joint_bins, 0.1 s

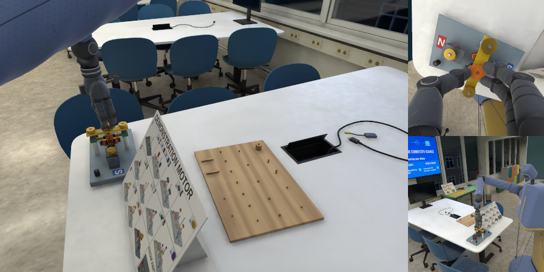R joints 112 17 -114 113 -68 12 -64, 657 17 152, 1 -3 -100, -37 -93 2, 18, tips 0 -20 175, 15 21 177, -15 19 177. Torso joints 620. Base. Camera 123 -710 650, 71 42 -56, 51 -86 -1

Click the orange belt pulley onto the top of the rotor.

128 128 128 128 128 128 128 32 128 125 129 128 131 128 128 131 129 128 128 128 128
